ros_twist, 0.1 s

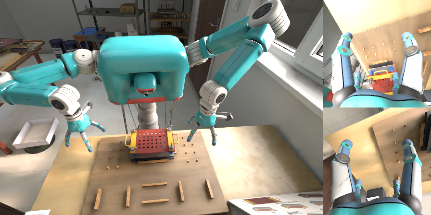R 338 -268 143, -1 0 -100, 91 41 -1, 126, tips 0 -73 123, 73 0 123, 0 73 123, -73 0 123. L 372 228 145, 0 -1 -100, 89 46 0, 126, tips 0 72 123, 73 0 123, 0 -73 123, -73 0 124. Base. Camera 767 -1 671, -73 10 -67, 12 99 1

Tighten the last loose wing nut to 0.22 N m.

right_twist: {linear: {x: 0.000, y: 0.000, z: 0.000}, angular: {x: 0.00, y: 0.00, z: 0.00}}
right_gripper: {position: 0.126}
right_thumb: {thumb_x: 0.000, thumb_y: 0.000, thumb_z: 0.000}
right_index: {index_x: 0.000, index_y: 0.000, index_z: 0.000}
right_middle: {middle_x: 0.000, middle_y: 0.000, middle_z: 0.000}
right_ring: {ring_x: 0.000, ring_y: 0.000, ring_z: 0.000}
left_twist: {linear: {x: -0.039, y: 0.164, z: -0.006}, angular: {x: 0.00, y: 0.00, z: 0.00}}
left_gripper: {position: 0.126}
left_thumb: {thumb_x: 0.000, thumb_y: 0.000, thumb_z: 0.000}
left_index: {index_x: 0.000, index_y: 0.000, index_z: 0.000}
left_middle: {middle_x: 0.000, middle_y: 0.000, middle_z: 0.000}
left_ring: {ring_x: 0.000, ring_y: 0.000, ring_z: 0.000}
cmd_vel: {linear: {x: 0.000, y: 0.000}, angular: {z: 0.00}}
